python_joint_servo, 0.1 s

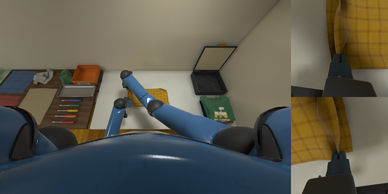R joints -38 38 54 -4 -86 -142, 558 139 44, 12 1 -99, 0 100 0, 2. L joints -14 -16 122 -2 -80 6, 421 138 47, 43 -7 -90, -15 -99 1, 2. Torso joints 670. Base. Head 0 63. Camera 93 0 796, 46 0 -89, 0 -100 0
right.servo_j([-0.665, 0.669, 0.935, -0.073, -1.502, -2.480])
right.gripper.move(0.002)
left.servo_j([-0.248, -0.276, 2.128, -0.039, -1.404, 0.101])
left.gripper.move(0.002)
torso.move(0.670)
base.move(0.000, 0.000, 0.000)
head.move(0.003, 1.098)

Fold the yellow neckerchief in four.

right.servo_j([-0.666, 0.673, 0.912, -0.073, -1.484, -2.478])
right.gripper.move(0.000)
left.servo_j([-0.239, -0.280, 2.116, -0.035, -1.388, 0.093])
left.gripper.move(0.000)
